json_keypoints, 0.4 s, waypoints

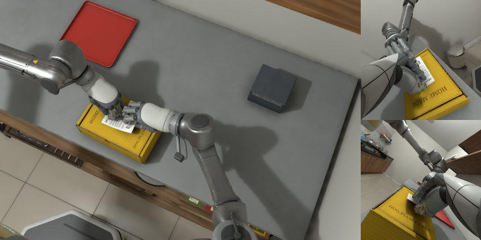R 543 -147 110, -3 60 -80, -3 80 60, 22, tips 16 32 134, 25 69 135, 7 72 136, -12 69 131. L 544 -58 90, -8 -4 -100, 5 100 -4, 4, tips 17 -40 134, 25 -61 135, 6 -60 134, -11 -61 132. Base. Camera 202 -469 1253, 33 16 -93, 42 -91 -1
{"right": {"points": [546.4, -218.9, 206.2, 543.4, -163.6, 97.7, 542.1, -130.2, 122.8], "thumb": [15.5, 32.4, 134.3], "index": [24.9, 68.6, 135.3], "middle": [7.0, 72.0, 136.2], "ring": [-11.7, 69.4, 131.3]}, "left": {"points": [553.6, -53.6, 209.3, 544.8, -46.1, 89.2, 543.6, -70.0, 90.2], "thumb": [16.8, -40.0, 134.3], "index": [25.1, -60.7, 135.5], "middle": [6.4, -59.7, 134.4], "ring": [-11.3, -61.2, 131.7]}, "base": [0.0, 0.0, 0.000]}

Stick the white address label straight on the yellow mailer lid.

{"right": {"points": [546.5, -232.9, 207.2, 543.3, -177.3, 99.0, 542.1, -144.6, 123.6], "thumb": [15.4, 31.5, 134.3], "index": [25.0, 68.6, 135.1], "middle": [6.5, 70.0, 135.5], "ring": [-11.7, 69.4, 131.2]}, "left": {"points": [553.5, -53.8, 199.2, 543.1, -44.6, 79.3, 542.0, -69.6, 80.1], "thumb": [17.8, -43.8, 133.4], "index": [24.6, -60.8, 135.9], "middle": [6.6, -70.2, 140.4]}, "base": [-0.2, -0.1, 0.000]}
